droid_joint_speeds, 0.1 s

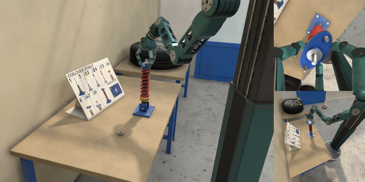R joints 73 36 85 32 -95 135, 282 -475 1024, 0 0 -100, -95 30 0, 64, tips 0 -44 153, 33 19 152, -34 20 152. Torso joints 766. Base. Camera 408 874 1450, -4 -91 -41, -100 4 2

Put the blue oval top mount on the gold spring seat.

[0.00, 0.00, 0.00, 0.00, 0.00, 0.00, 0.47, 0.000, -0.015, 0.000, 0.037, 0.021, 0.000, -0.027, 0.019, 0.000, 0.000, 0.000, 0.000, 0.00]
